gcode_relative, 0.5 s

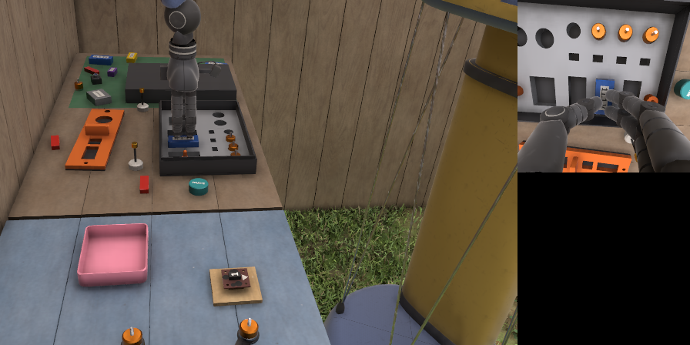R 593 -384 863, 0 0 -100, 36 93 0, 3, tips 0 -14 176, 15 12 178, -15 12 178. Base. Camera 1038 614 1412, -48 -71 -52, -85 52 7

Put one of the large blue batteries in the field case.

G91 G1 X0.2 Y0.8 Z-12.6 A0.0 B0.0 C0.0 S3.9
